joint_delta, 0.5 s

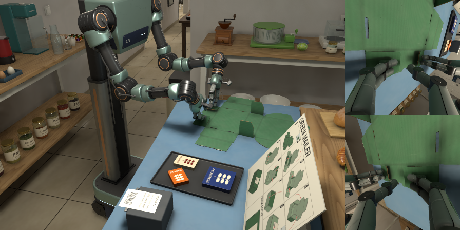R joints 16 -4 88 37 -96 103, 520 -55 48, 7 66 -75, -6 -74 -67, 23, tips 0 -19 146, 12 18 147, -12 23 148. L joints 16 -4 89 37 -96 104, 519 56 47, 8 -66 -75, 7 -74 66, 24, tips 0 19 146, 12 -19 147, -12 -27 149. Torso joints 763. Base. Camera 979 -1244 734, -41 77 -48, 89 46 -3

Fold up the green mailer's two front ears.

R496493485493517488497t500500500i500500500m500494498 L497493484491516489496t500500500i500501500m500507498 B500500500
